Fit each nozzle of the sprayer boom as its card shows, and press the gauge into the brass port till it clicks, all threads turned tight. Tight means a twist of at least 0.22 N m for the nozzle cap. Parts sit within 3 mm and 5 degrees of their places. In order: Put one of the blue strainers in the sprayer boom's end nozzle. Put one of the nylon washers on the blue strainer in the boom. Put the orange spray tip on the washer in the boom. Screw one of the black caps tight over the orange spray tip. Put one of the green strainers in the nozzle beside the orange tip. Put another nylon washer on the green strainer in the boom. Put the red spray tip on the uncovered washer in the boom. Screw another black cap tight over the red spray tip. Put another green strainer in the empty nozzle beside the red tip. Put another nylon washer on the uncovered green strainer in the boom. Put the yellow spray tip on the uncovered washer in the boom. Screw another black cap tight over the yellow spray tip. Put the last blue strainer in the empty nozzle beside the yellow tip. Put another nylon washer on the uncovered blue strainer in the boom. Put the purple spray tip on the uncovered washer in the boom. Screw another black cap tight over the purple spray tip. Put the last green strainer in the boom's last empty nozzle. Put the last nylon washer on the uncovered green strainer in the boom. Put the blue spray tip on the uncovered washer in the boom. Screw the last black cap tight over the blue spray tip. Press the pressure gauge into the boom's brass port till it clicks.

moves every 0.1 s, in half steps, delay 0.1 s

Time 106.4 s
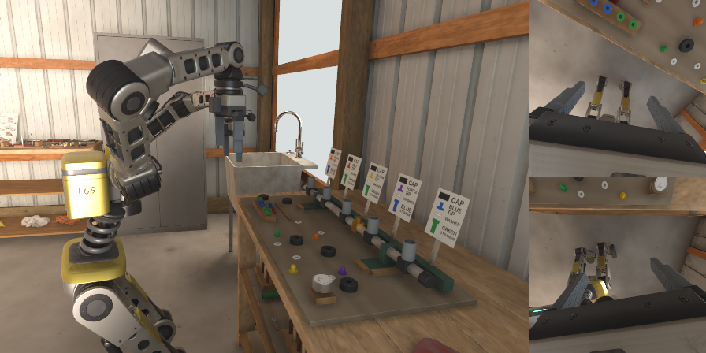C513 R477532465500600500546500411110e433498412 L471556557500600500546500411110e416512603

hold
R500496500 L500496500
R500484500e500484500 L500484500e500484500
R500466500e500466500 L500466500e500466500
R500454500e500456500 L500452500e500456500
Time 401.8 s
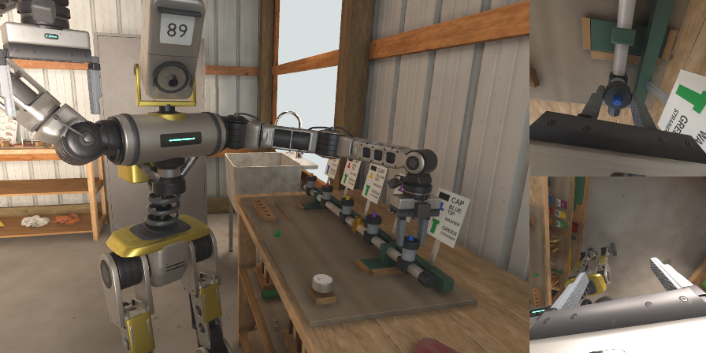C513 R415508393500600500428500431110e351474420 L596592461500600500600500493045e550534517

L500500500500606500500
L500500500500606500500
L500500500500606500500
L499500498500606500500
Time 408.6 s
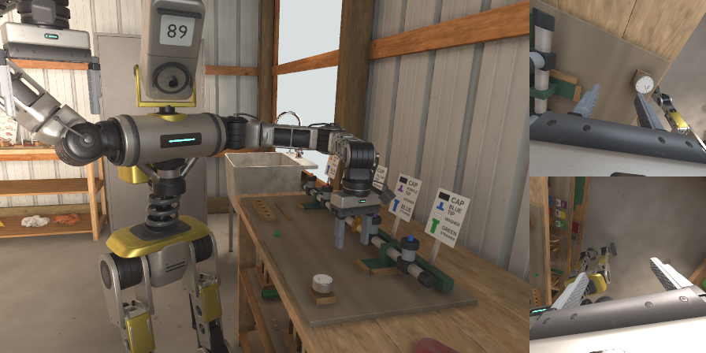C513 R415508393500600500428500431110e351474420 L551587444500600500415500448062e550533516

L449524480500416500500
L452530480500414500500e497510478
L457536484500414500500
L461542486500416500500
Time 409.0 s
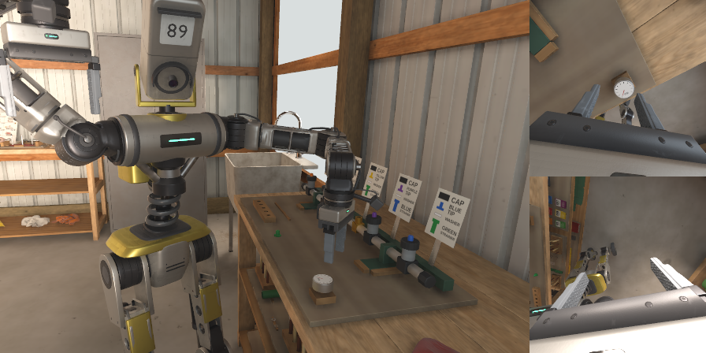C513 R415508393500600500428500431110e351474420 L540593440500600500462500408062e550535512

L474542491498416501500
L487536495498418501500
L496524498500438500500
L499514498500464500500
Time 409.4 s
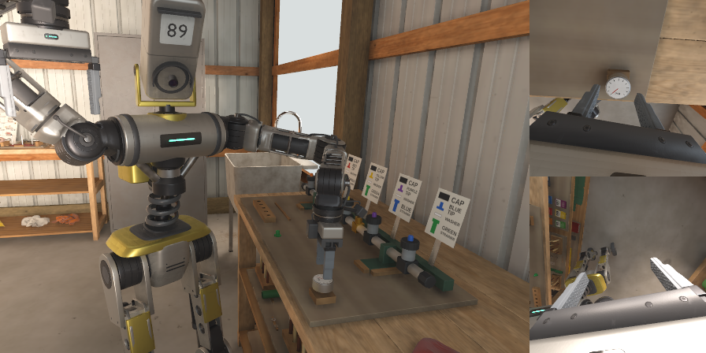C513 R415508393500600500428500431110e351474420 L537601439500600500517500401062e549541510

L500506500500484500500
hold
hold
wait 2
L501516502e500502500
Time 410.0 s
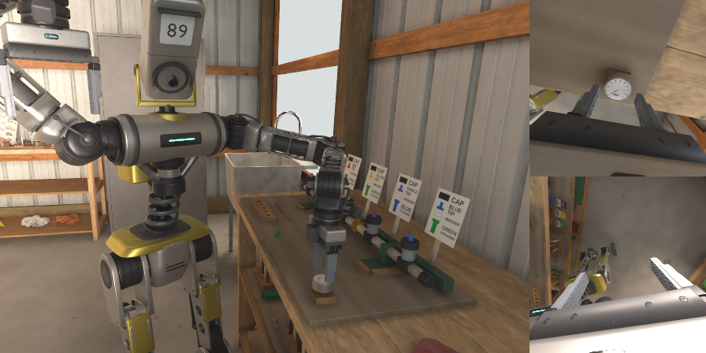C513 R415508393500600500428500431110e351474420 L537602439500600500524500403062e549541510

L503532500e499506498
L503536500
L500530500
L498520501
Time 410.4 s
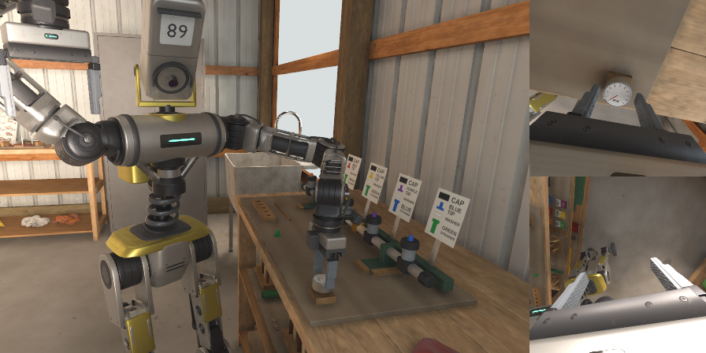C513 R415508393500600500428500431110e351474420 L537608439500600500524500403062e548543510

L500510500
L500504500
hold
hold
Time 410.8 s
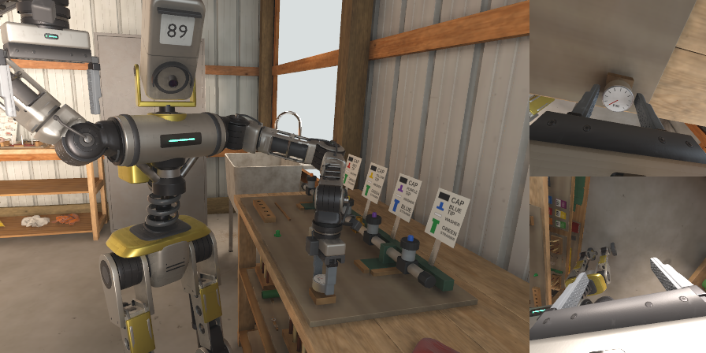C513 R415508393500600500428500431110e351474420 L537610439500600500523500403062e548544510

hold
L500500500500500500460
L500500500500500500460
L500500500500500500460
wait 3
L500500500500500500490
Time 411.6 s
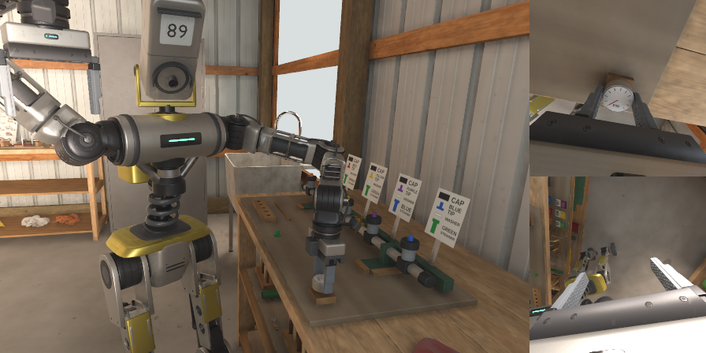C513 R415508393500600500428500431110e351474420 L537610439500600500523500403048e548544510

L500500500500500500490
L500490500500500500490
L500472500
L503448505
L506426513
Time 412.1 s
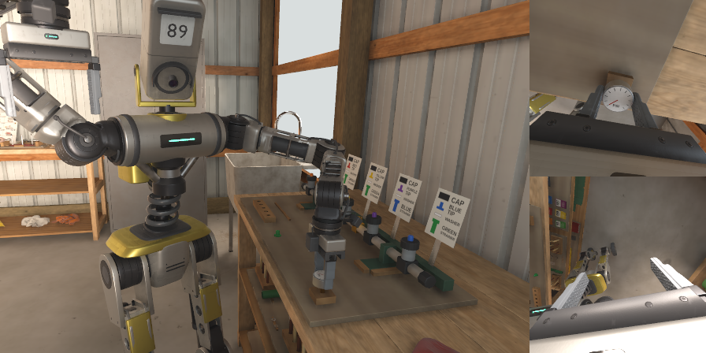C513 R415508393500600500428500431110e351474420 L537604440500600500523500403048e549542510

L515418531
L525422553
L537434572e507464576
L541444581e502468582
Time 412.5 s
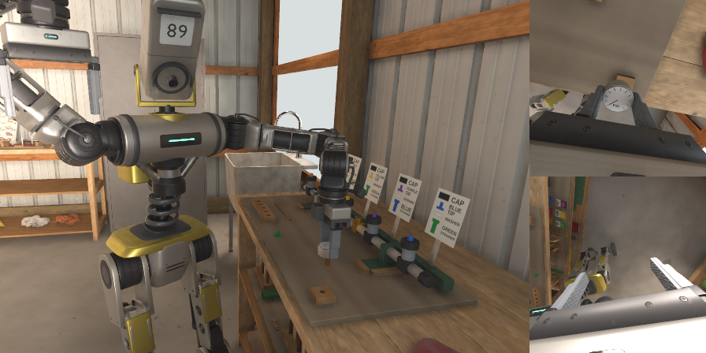C513 R415508393500600500428500431110e351474420 L542588450500600500523500403048e551534522

L543454588e495476587
L542460590
L543466592
L546470592
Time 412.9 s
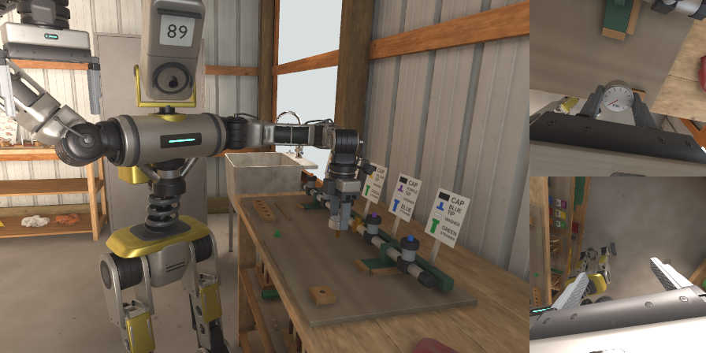C513 R415508393500600500428500431110e351474420 L552579469500600500523500403048e548530541

L546474592
L546478592
L546482595
L547484597
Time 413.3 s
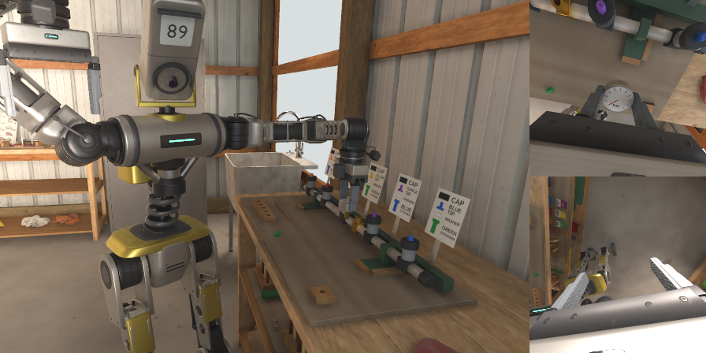C513 R415508393500600500428500431110e351474420 L562574489500600500523500403048e541529558

L547488597
L548492596
L548496596
L547502597
